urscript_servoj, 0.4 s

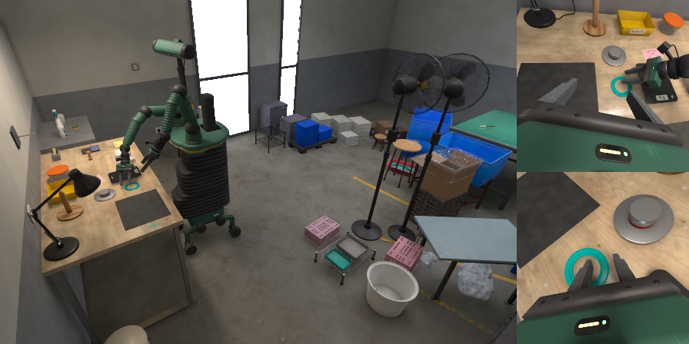R joints -27 66 0 71 60 24 91, 604 189 907, 25 53 -81, 90 -43 0, 46. L joints 42 11 8 137 91 28 48, 471 331 1091, 66 -13 -74, -22 -98 -3, 110. Torso joints 731. Base. Camera 623 2166 2080, -42 -74 -53, -87 50 0
servoj([-0.4769, 1.1582, 0.0013, 1.2348, 1.0430, 0.4219, 1.5944]) # right
rq_move(149) # right
servoj([0.7401, 0.1899, 0.1371, 2.3969, 1.5922, 0.4817, 0.8450]) # left
rq_move(0) # left
set_torso([0.731])
set_base([0.000, 0.000, 0.0000])

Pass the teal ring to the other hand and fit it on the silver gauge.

servoj([-0.4749, 1.1892, 0.0083, 1.2086, 1.0492, 0.4115, 1.5853]) # right
servoj([0.7402, 0.1897, 0.1371, 2.3959, 1.5887, 0.4822, 0.8489]) # left
